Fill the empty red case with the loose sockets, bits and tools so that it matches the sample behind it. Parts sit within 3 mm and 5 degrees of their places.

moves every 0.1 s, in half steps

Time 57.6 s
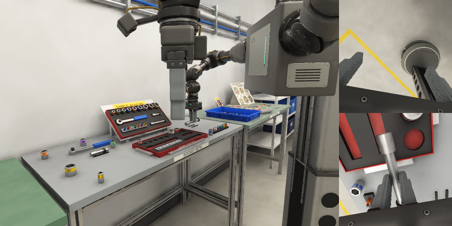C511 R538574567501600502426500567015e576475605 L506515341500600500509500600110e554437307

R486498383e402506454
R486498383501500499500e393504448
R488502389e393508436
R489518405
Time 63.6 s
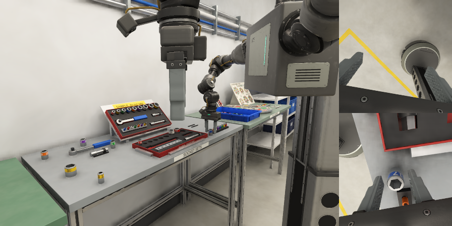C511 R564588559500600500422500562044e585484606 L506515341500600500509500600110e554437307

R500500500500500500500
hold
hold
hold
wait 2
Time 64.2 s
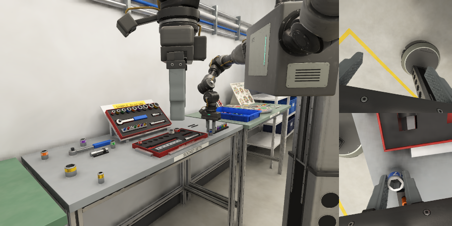C511 R564588559500600500421500562026e585484606 L506515341500600500509500600110e554437307

R500484500
R499464499
R490434495e500468503
R478416490e486460499
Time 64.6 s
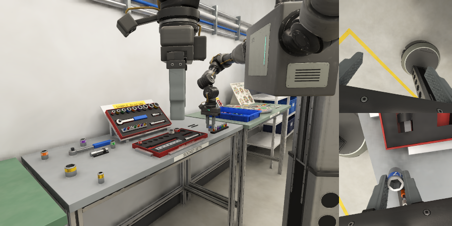C511 R563579558500600499422500562025e586481607 L506515341500600500509500600110e554437307

R446430479
R417460468501502499500
R396484460
R391496458500504500500
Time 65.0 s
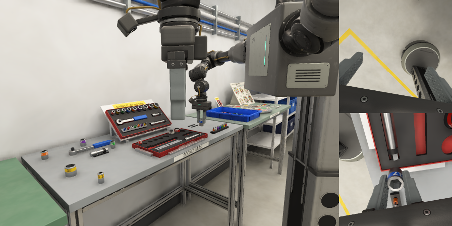C511 R546571552500600500422500563025e571476603 L506515341500600500509500600110e555437307

R391500458
R396498460500502500500e410492449
R397498458500502500500e413490444
R394498458501504501500e422492444
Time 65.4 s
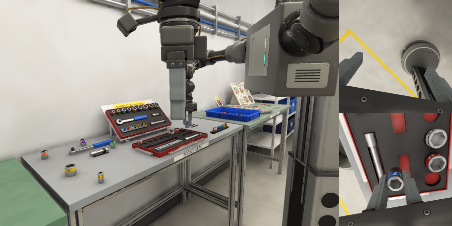C511 R524571544501600500424501565025e551475592 L506515341500600500509500600110e554437307

R393498457e425496439
R391498458499502501500
R394498458499502501500
R396498460501504501500
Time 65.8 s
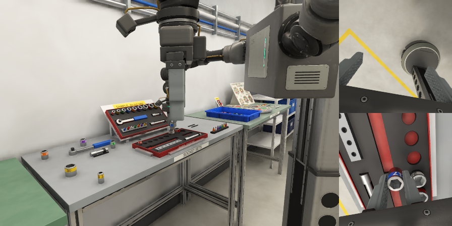C511 R502571535501600500425501566025e537475579 L505515341500600500509500600110e555438307

R398500460501504501500
R398504460
R419524468e458512430
R443542479501502501500
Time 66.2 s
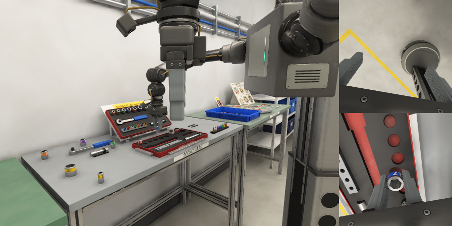C511 R483574527501600500426501567025e525477563 L505515341500600500509500600110e555437307

R471548492
R490542498
R501526501
R503512503499500501500
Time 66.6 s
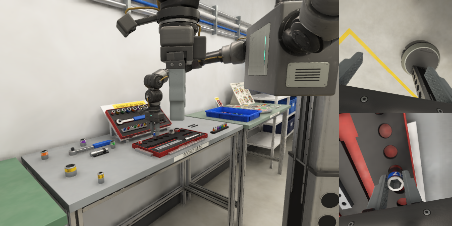C511 R480582527500600500427500568025e523482557 L506515341500600500509500600110e554437307

R503506500
hold
hold
hold
R501500501
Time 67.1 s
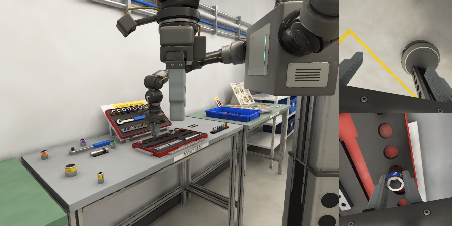C511 R480582527500600500427500568025e523482558 L505515341500600500509500600110e554437307

hold
hold
R500502500
R499504501
R500510500
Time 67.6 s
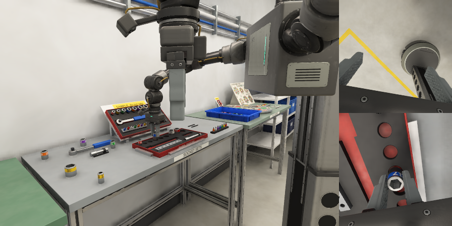C511 R480583527500600500427500568025e523483558 L505515341500600500509500600110e554437307

R500514500
R500516500
R500514500500500500510
R500508500500500500509
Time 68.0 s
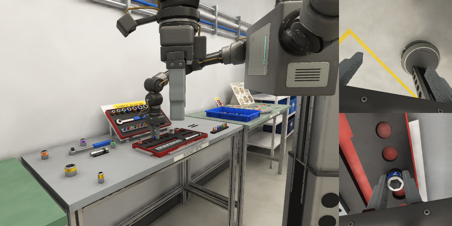C511 R480586527500600500427500568025e523485557 L505515341500600500509500600110e554437307

R500502500
hold
R501498501
R501484501
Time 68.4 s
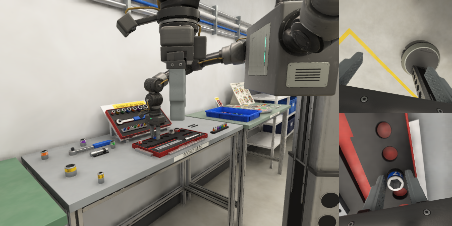C511 R480586527500600500427500568034e523485557 L505515341500600500509500600110e554437307

R504466502
R515444508
R534430520500500500492
R563448537e535458568
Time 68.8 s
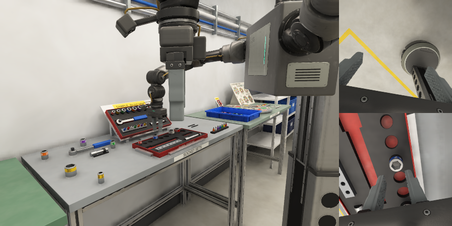C511 R485574529500600500426500568034e525479563 L505516341500600500509500600110e554437307

R587478551
R598496557
R598500557
R599502556
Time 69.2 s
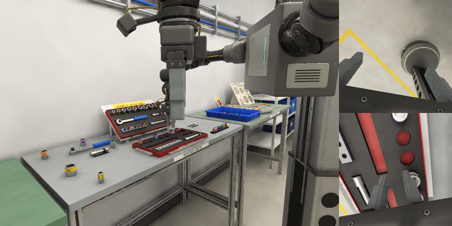C511 R505573541499600500427500568026e538476580 L506515341500600500509500600110e555437307

R599500556
R599500556
R598500554e581496559
R601500557e587492556
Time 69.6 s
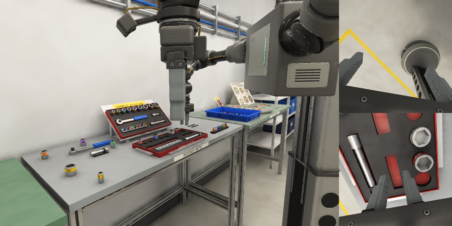C511 R525573552500600500427500568026e554476594 L506515341500600500509500600110e554437307

R599500558
R599502556
R598498554
R598500554
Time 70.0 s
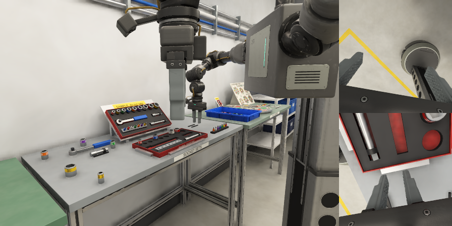C511 R546573564500600500426500568026e576476605 L506515341500600500509500600110e555437307

R598500557e622496530
R598500557
R598500557
R599502556
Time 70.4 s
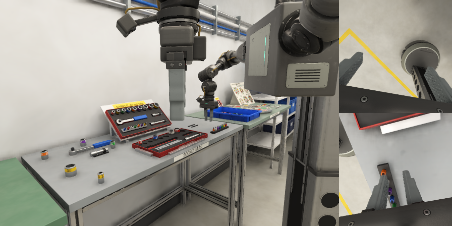C511 R566573575500600500426500568026e604475610 L505515341500600500509500600110e554437307

R598502554
R594510552
R583520546
R552528531
